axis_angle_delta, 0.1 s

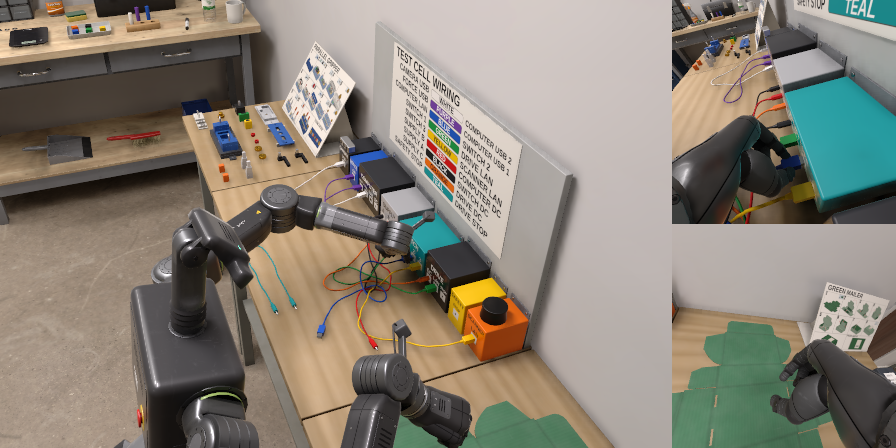R 419 -321 241, 13 22 -97, 86 -51 0, 11, tips 15 28 124, 15 66 126, 7 43 74, -10 40 66, -21 40 59. L 670 329 50, 42 4 -90, 10 -100 1, 2, tips 14 -34 124, 16 -58 126, 7 -45 63, -10 -43 56, -22 -42 51. Base. Camera 5 -899 1183, 28 75 -59, 94 -35 0

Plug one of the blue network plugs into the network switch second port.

right position: 0.0 0.0 0.0; rotation: 0.89 0.45 -0.01 0.1; gripper: 1.2; thumb: -0.1 0.0 0.0; index: 0.0 0.0 0.0; middle: 0.0 0.0 0.0; ring: 0.0 0.0 0.0; little: 0.0 0.0 -0.1
left position: 1.0 -0.7 0.0; rotation: -0.05 -0.19 0.98 1.2; gripper: 0.0; thumb: 0.8 -3.8 -2.0; index: 0.9 4.0 -2.5; middle: 0.0 0.0 0.0; ring: 0.0 0.0 0.0; little: 0.0 0.0 0.0
base: 0.0 0.0 0.0
